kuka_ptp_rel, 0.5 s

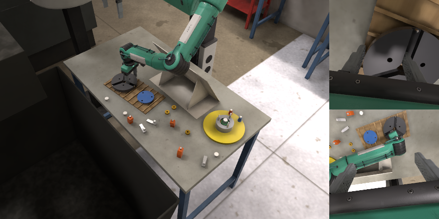R joints 90 16 -69 102 -85 111 -93, 501 4 1400, 0 0 -100, 0 -100 0, 110. L joints 50 10 -99 87 50 -75 14, 419 -54 894, 0 0 -100, 95 31 0, 68. Torso joints 911. Base. Camera 1043 1001 2023, -42 -50 -76, -76 65 -1

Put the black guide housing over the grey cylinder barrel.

R: PTP_REL {A1 0.00, A2 -0.06, A3 -0.02, A4 0.16, A5 0.01, A6 -0.01, A7 0.21}
L: PTP_REL {A1 3.86, A2 8.25, A3 1.34, A4 12.49, A5 2.46, A6 -3.85, A7 2.21}
L: GRIP(57.9)
